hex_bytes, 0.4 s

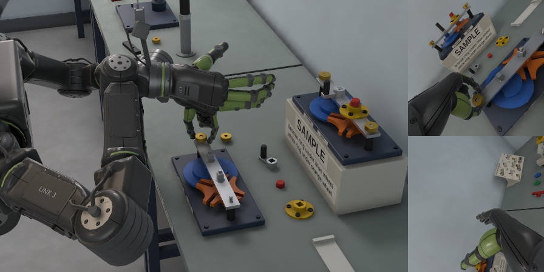R 66 545 1072, 75 -4 66, 65 21 -73, 96, tips 15 -12 123, 21 106 124, 4 106 125, -13 107 122, -28 104 102. L -17 944 1456, 0 100 0, -100 0 -1, 15, tips 4 -26 125, 26 -67 125, 7 -45 70, -10 -41 62, -22 -41 56. Base. Camera 1027, -1 54 84, 100 1 0

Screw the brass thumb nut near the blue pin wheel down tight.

8017FF7FB800800800000800800800800800800800800800800800800800800800800800800800800800FFF8557597DD7D28A77E1800800800800800800800800800800800800
